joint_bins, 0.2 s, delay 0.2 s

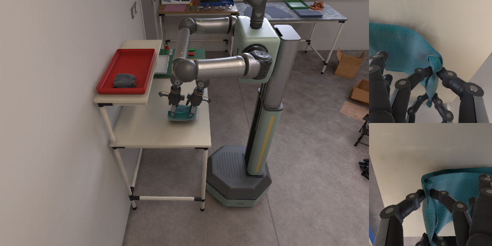R joints 99 -9 -115 84 -63 2 -86, 499 115 109, 16 3 -99, 1 -100 -3, 3, tips 0 -17 144, 23 85 142, 0 4 146, -23 78 145. L joints 100 24 -121 135 -68 -29 107, 390 113 107, 30 -3 -95, 1 100 -2, 1, tips 0 19 143, 23 -78 145, 0 0 145, -23 -78 145. Torso joints 779. Base. Camera 366 1243 1039, 4 -74 -67, -100 -3 -2

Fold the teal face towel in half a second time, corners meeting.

141 136 138 138 121 137 129 0 128 128 128 128 128 128 128 128 128 128 128 128 154 125 135 133 133 156 135 0 128 128 128 128 128 128 128 128 128 128 128 128 129 128 128 128
